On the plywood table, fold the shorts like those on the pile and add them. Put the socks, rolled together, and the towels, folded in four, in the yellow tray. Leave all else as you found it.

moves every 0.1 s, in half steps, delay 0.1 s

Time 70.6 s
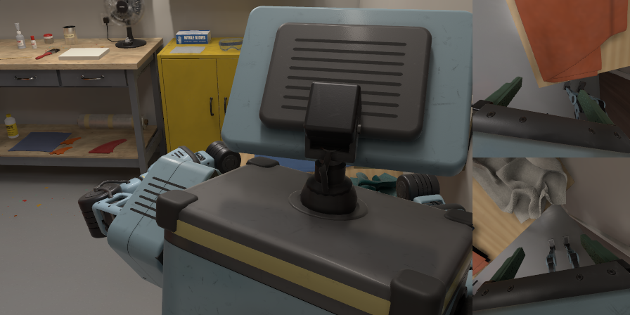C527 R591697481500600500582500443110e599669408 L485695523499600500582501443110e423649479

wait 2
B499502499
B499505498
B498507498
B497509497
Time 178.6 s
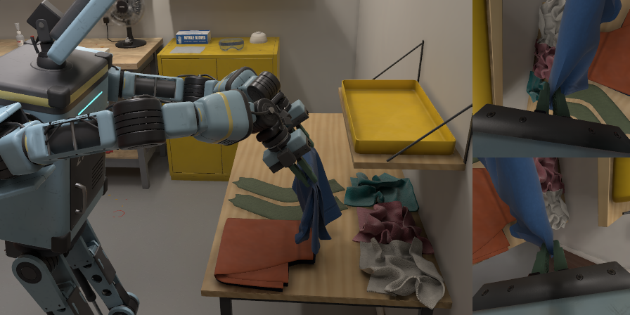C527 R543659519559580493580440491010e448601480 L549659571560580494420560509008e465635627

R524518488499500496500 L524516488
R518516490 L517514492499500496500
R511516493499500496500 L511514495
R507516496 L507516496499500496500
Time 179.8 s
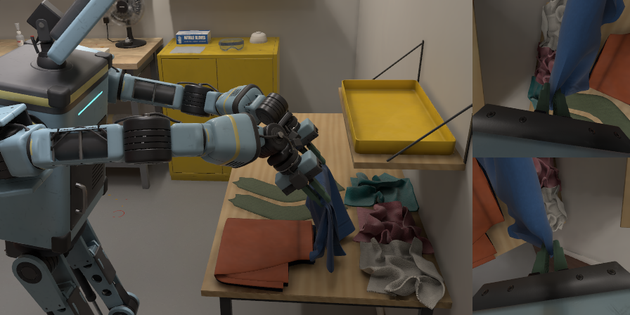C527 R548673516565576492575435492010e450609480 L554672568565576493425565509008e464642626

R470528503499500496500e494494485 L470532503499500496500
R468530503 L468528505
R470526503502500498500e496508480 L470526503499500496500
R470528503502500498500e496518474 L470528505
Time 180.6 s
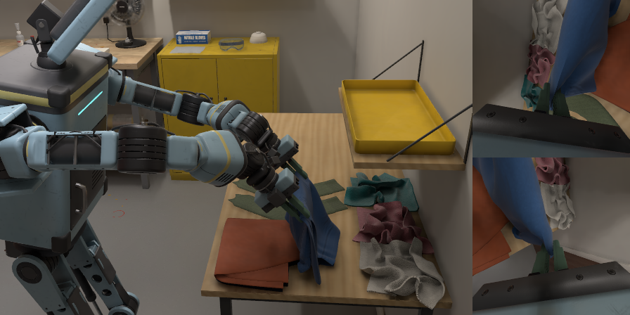C527 R535684518568573493572431492010e448611472 L541684570568573493428569509008e459653636

R460520503499500496500 L460518505e488514527
R454522506 L454522506500500498500e486516530
R452520507500500498500 L452518507499500496500e484518528
R452518505499500496500 L450520507
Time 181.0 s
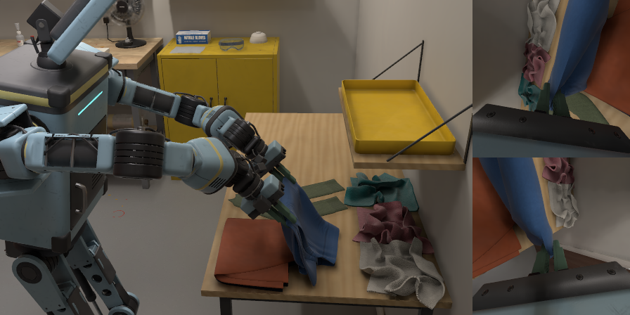C527 R526689519570571492571430492010e447612469 L532688571570571492429570508008e456657642

R456514506 L458514505499498496500
R466512504500502498500 L468512503
R484506502 L482506502
L494502501
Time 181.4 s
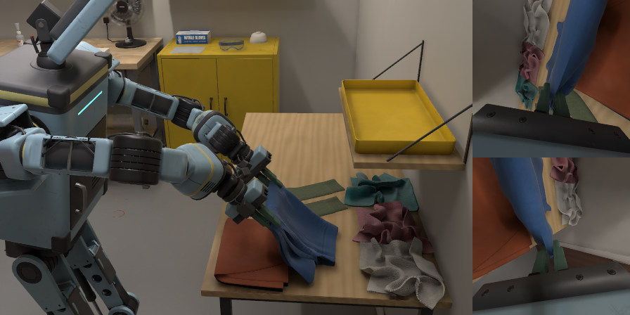C527 R518692520571570492569428492010e446613467 L524691572571570492431572507008e453660645

R500500500
hold
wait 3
R500498498
hold
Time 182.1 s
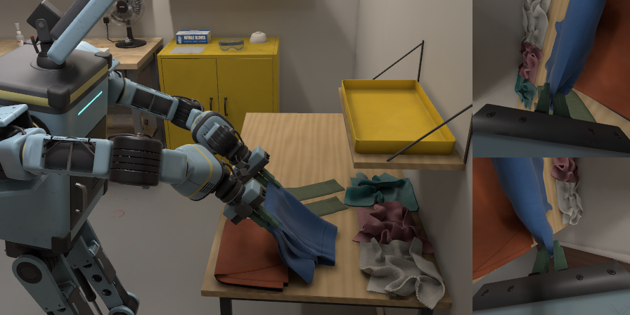C527 R518692519571570491569428492010e446613466 L524692572571570492431572507008e453660645

hold
hold
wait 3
R488500503500500498500e500496498 L488500503500500498500
R474504504501500496500e499496496 L474502504499500496500
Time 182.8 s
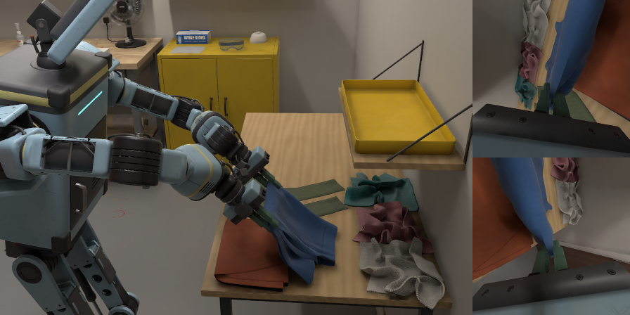C527 R517692519571570491569428492010e446613466 L523692572572569492431572507008e453660646

R462506505e496502493 L463508506501500496500
R458506505499500496500e496504491 L456508506501500496500
R458510505 L456510506499500496500
R458518505500500498500 L461514507
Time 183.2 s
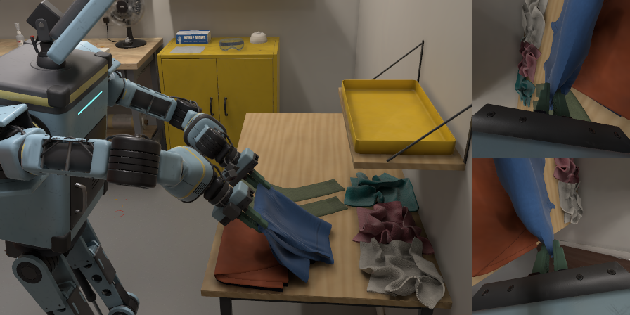C527 R508694521573568492567426492010e445614465 L514694573573567492433574507008e449663650

R464514506499500496500 L466514506499500496500
R468516503499500494500 L468518505501500494500
R472522502501500494500 L470522505501500494500
R472526504501500494500 L472522502499500494500
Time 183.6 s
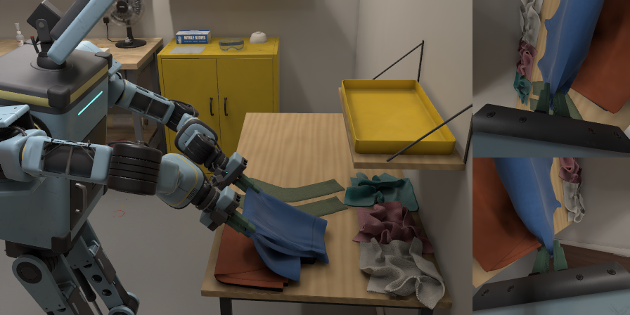C527 R501697522576565491564424492010e445618464 L507697574576565492436576507008e446666652

R474528504499500494500e500534500 L474528504499500494500
R476528503499500494500e497544495 L476528503499500494500
R478528503499500494500e497544495 L478528503501500494500
R478528503499500494500e498534500 L478528503501500494500
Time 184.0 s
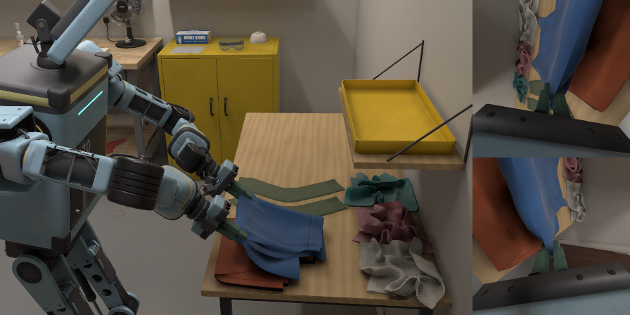C527 R496704522578562491561421493010e445626464 L502704575578561491439579507008e442670654

R478526503499500494500e499528506 L478528503499500494500
R478528503501500494500 L480526502499500494500
R478532503e494540499 L478532503499500496500
R480532502499500496500e488548494 L478532503499500496500
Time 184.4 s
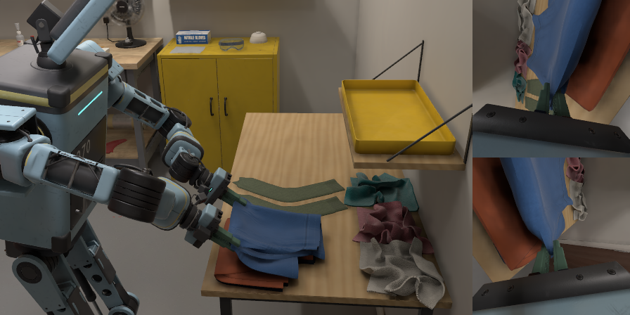C527 R491710523580559491558419493010e444634464 L497710575581558491442581507008e438674655

R482530500499500494500e489544498 L480530502499500496500
R482530500 L482530502499500496500
R484528502499500496500 L484528502501500494500
R486524503499500494500e490536500 L484524502501500494500
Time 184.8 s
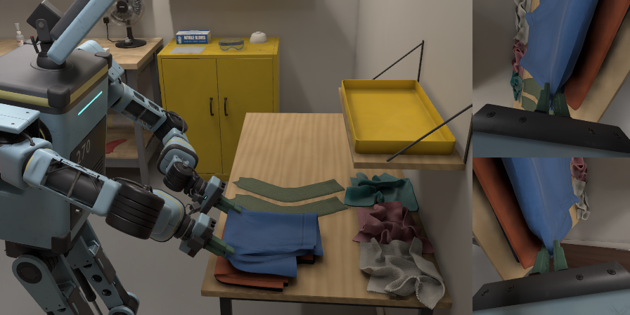C527 R488716523582556491555417494010e443641465 L494716576583555491445583506008e435677655

R488520501e487538495 L488520501499500496500
R492514500501500496500e488528494 L492514502499500496500
Re493514497
R498502500500500498500
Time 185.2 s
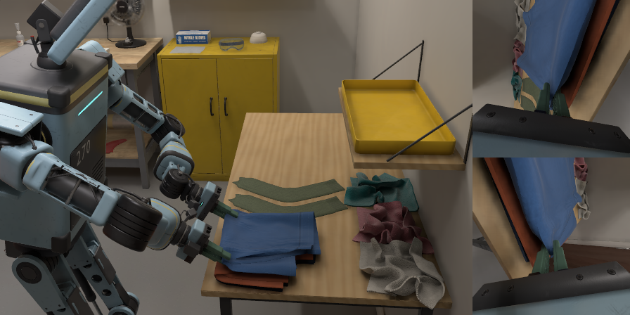C527 R486719524584553491553415494009e440648464 L492719576584553490448585506008e433679656

L500502500
R500500500
hold
hold
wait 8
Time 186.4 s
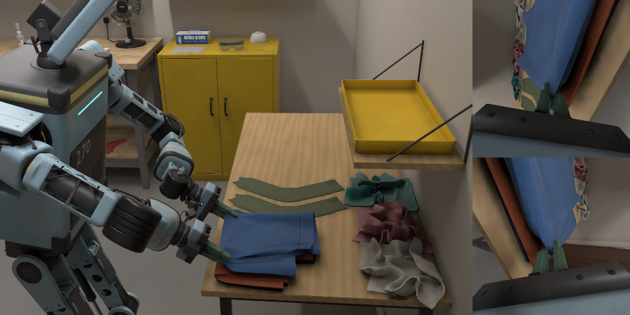C527 R486719524584553490553415494009e440648464 L492719576584553490448585506008e433679655

hold
R498500500 L498504500500498500500
R496504501500500498500 L494506501500498498500
R494506501499500496500 L492508502500500498500
R494506501 L492508502500500498500
R495506503500500498500 L493510504500500498500
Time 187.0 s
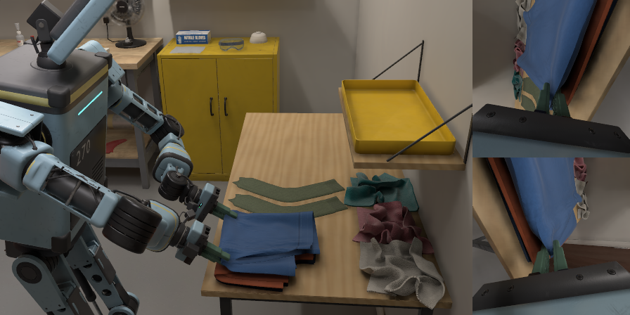C527 R485720524585552490551414494009e440649465 L491720576585551491449586506008e432680655

R496504501499500496513 L495510503500500498514
R500498500 L500502502
R504496499500500500519 L504496501500500502526
R510488500 L508492500500500502500
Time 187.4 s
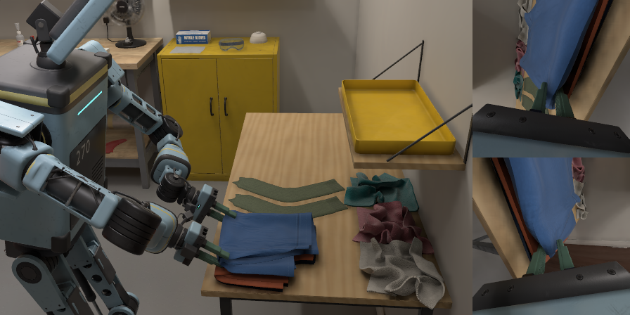C527 R484720524586550490550413495028e440650465 L490720576587549490451587505026e431680656

R510488498500500502504 L506494501500500502506e511492502
R500488500 L496496501
R482494502 L482498504
R466498504 L466500506
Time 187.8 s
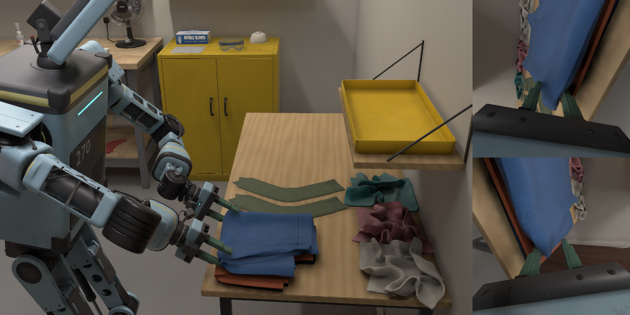C527 R485718524586551490550414494039e440649464 L491718576586549490451587506038e432679656

R460500505e497508505 L458502505
R462500505e499508506 L460502503
R466498506e497508505 L466496504
R470494503500500502500e498504498 L470492505501500504500
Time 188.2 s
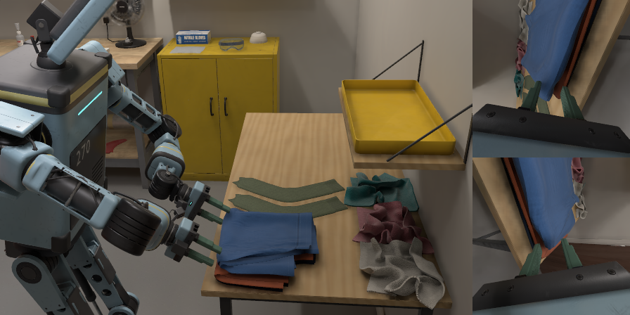C527 R476718525586550490550414494039e439651465 L482718577586550490451587506039e429681658

R474480504501500506500 L474480504501500506500
R476472501502500508500 L476472503500500508500
R480462502502500508500 L480462502500500508500
R484464502500500508500 L484464502502500508500
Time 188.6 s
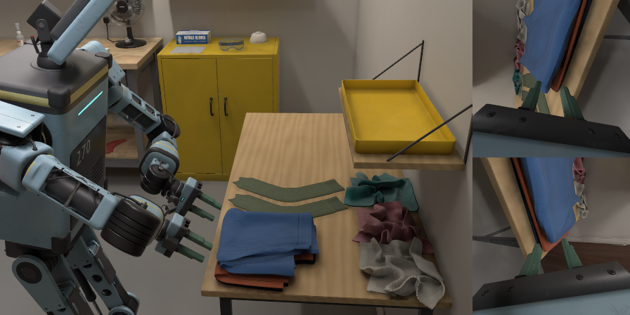C527 R471713525584554491554416494039e439648462 L477713578584554490447584506039e429680660

R488472503500500508500 L488472501502500508500
R494484501 L494484501
hold
hold
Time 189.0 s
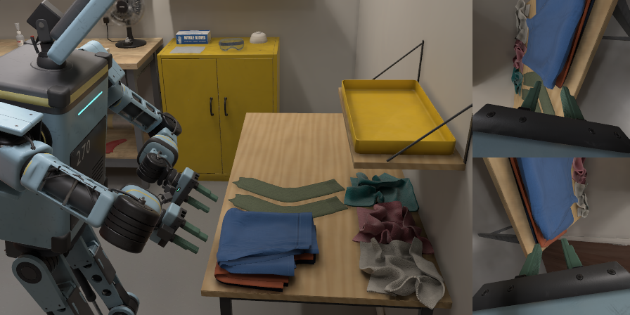C527 R469708526581558491557418494039e440646461 L474708578581557491443582507039e430679660

hold
hold
R500502500
hold
R500502500
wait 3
R508496498511506502503 L501498494494492508503
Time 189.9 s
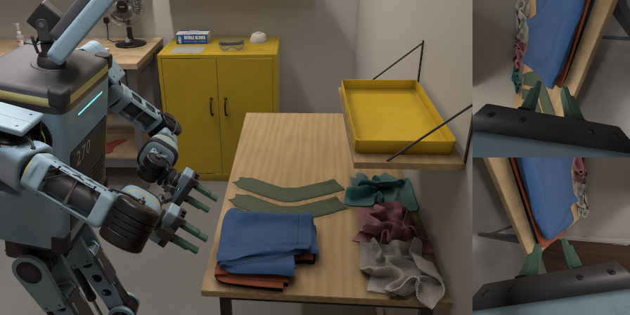C527 R469708526581558491557418494039e440646461 L474708578582557491443582507039e430679660

R516492498520512506504e494492483 L502496489489484515504
R526488496524514507500e493486479 L503492485488482519500
R532486495526514506500 L502490481486482520500
R537486494526514506500 L501490477486482518500e514508462
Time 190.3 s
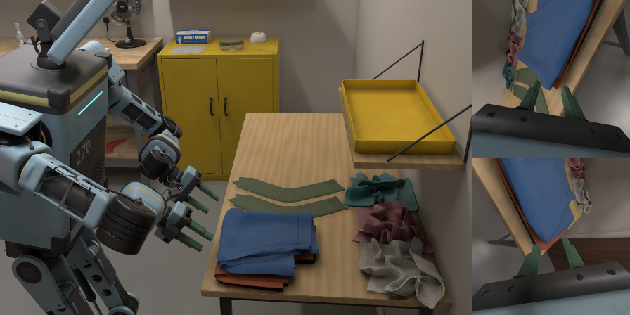C527 R474706525578562493559423475043e438644457 L475707575575566495433574492043e431681654

R542484495524514507504 L500490473488482517504
R546484496524514507500 L502488471488482517500
R550484495524514507500 L499488467486482518500
R552488494524514507500 L496492466486482518500
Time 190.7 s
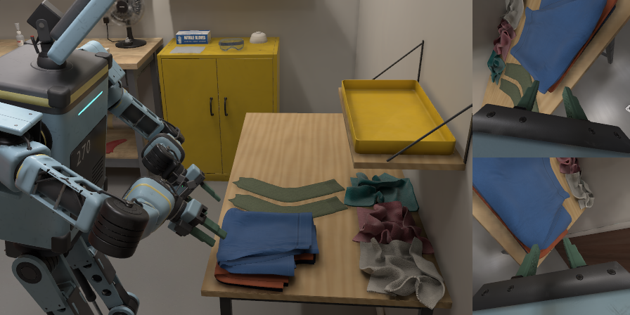C527 R483703524574567497559433455047e436642452 L475704569566575497427563475047e433684644

R552488494524514507503e495488489 L496492466486482518503
R552492494526514506500e496490493 L496496466488482519500
R554494496526514504500 L494498466488482519500
R554502496526514506500 L490502463486480520500
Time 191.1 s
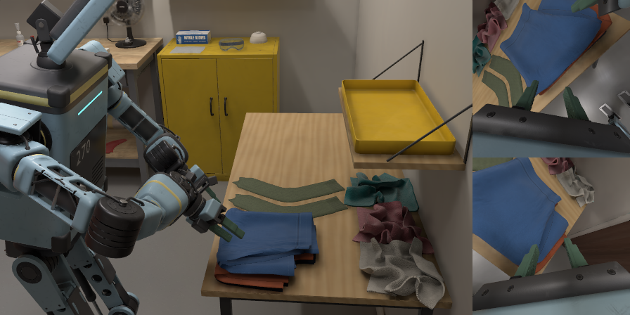C527 R495701523571571502556446437050e435640451 L474703561555583498423549459050e433686633

R559504497528516508500 L485502460484478520500
R567508499530516507500 L479502453484478520500
R572510502528516508500 L474504450484480520500
R574512502528518508500e514506524 L472506449484480522500
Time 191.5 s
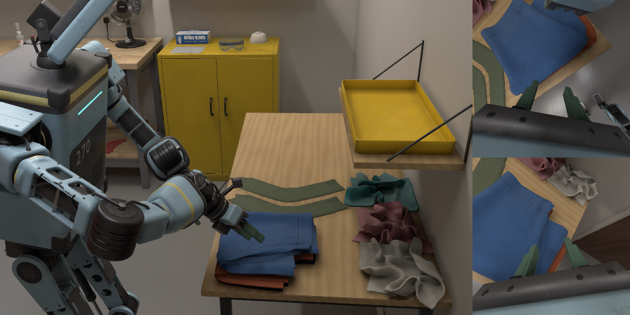C527 R509702523567574509550465421050e435643453 L470704552542591495425532442050e430689621

R575512504530518507500e516506527 L472506449483478522500
R570510502530516507500 L472506451482478520500
R562512502528516508500 L474504457484478520500
R550508503528516506500 L476502465484478522500
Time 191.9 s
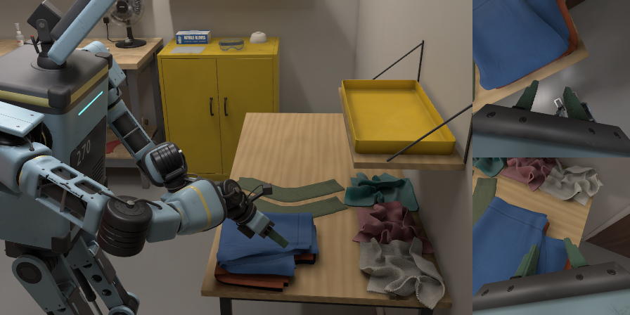C527 R525705523564575517540487409050e439645459 L464705541529595489433512427050e425691609

R534508505528516506500 L482504475484480520500
R517504502517510504500 L491502488491488512500
R504502501
L500500500
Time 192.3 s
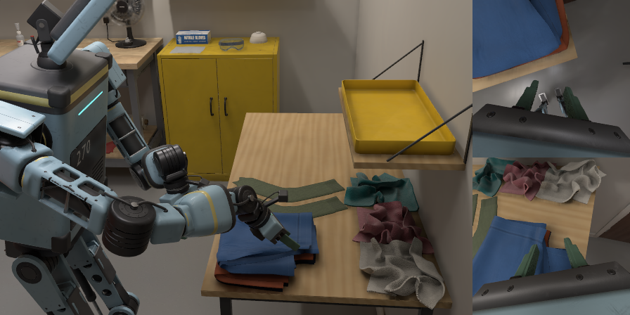C527 R529706524563574522533500406050e439647461 L461706538520597485439500420050e422692605

hold
R500500500
L500500500 B501502500
B502505500
B503509500
B504513500
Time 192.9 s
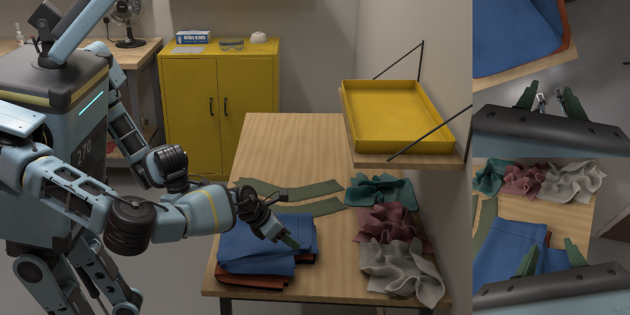C527 R530706526563574522533500406050e440647463 L462706539520597485439500420050e423692607

B505516500
B506519500
B507523501
B508526501
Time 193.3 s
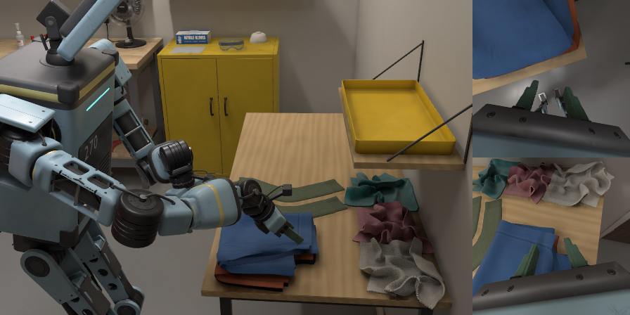C527 R534706534563574522534500406050e444647471 L466706547520597485439500420050e426692615

B509528500
B510531500
B511533500
B512535501
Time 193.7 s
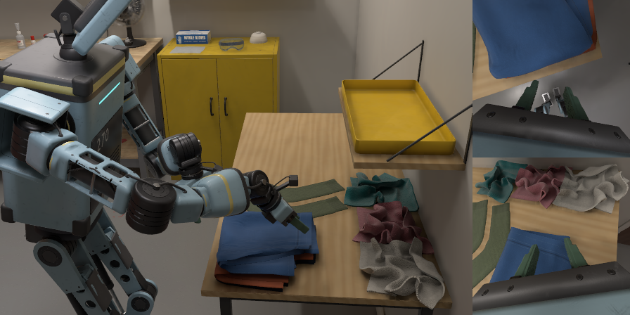C527 R540706546563574522534500406050e449647483 L471706560520597485439500420050e432692628

B512536501
B512537500
B513538500
B513539500
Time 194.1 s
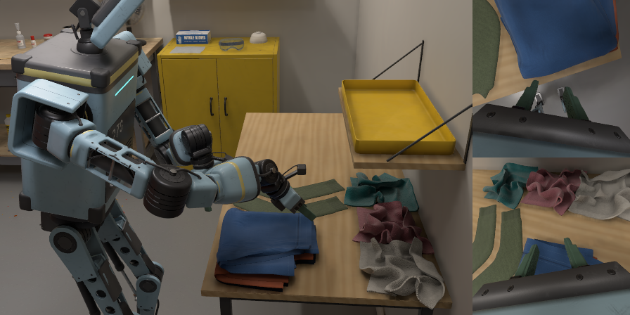C527 R547706562563574522534500406050e457647499 L478706576520597485440500420050e439692643

B513539501
B512539501
B512538500
B512537500
